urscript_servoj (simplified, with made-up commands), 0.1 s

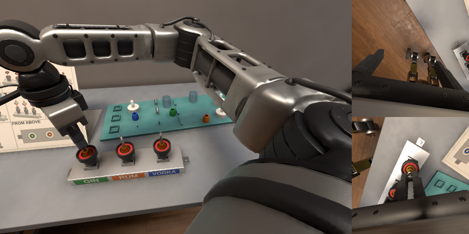R joints 95 29 -85 101 96 -96 -19, 422 -83 1007, 0 0 -100, 100 3 0, 12. L joints 141 40 -123 83 -54 98 -145, 452 251 1178, 0 0 -100, 0 -100 0, 110. Torso joints 401. Base. Head -47 41. Camera 97 -62 1283, 51 -56 -65, -74 -68 0
right: servoj([1.6660, 0.5098, -1.4884, 1.7674, 1.6794, -1.6814, -0.3291])
right: rq_move(228)
left: servoj([2.4538, 0.6943, -2.1382, 1.4502, -0.9433, 1.7171, -2.5309])
left: rq_move(0)
set_torso([0.401])
set_base([0.000, 0.000, 0.0000])
set_head([-0.8262, 0.7092])

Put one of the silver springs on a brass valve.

right: servoj([1.6475, 0.5117, -1.4984, 1.7737, 1.6597, -1.6666, -0.3273])
right: rq_move(200)
set_base([0.000, 0.000, -0.0002])
